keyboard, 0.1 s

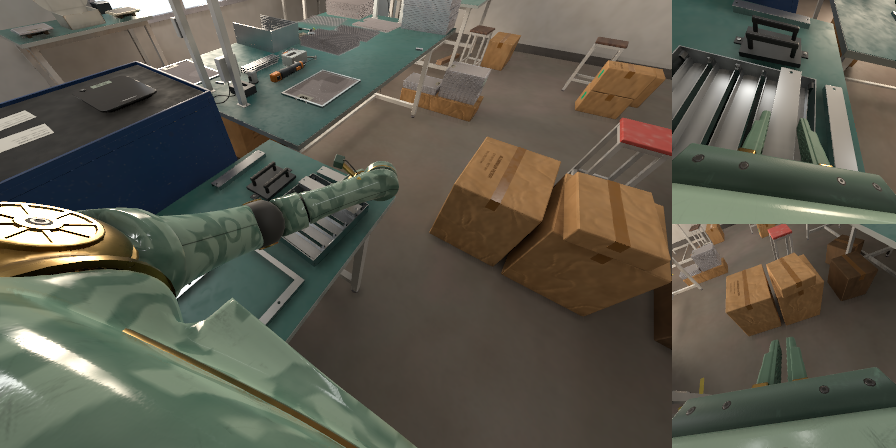R 530 345 96, 57 58 58, 71 0 -70, 9. L -21 515 529, -61 63 49, 63 0 78, 37. Base. Head 35 52. Camera 574, 0 79 62, 100 0 0

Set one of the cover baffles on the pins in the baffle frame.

L> f2 x10
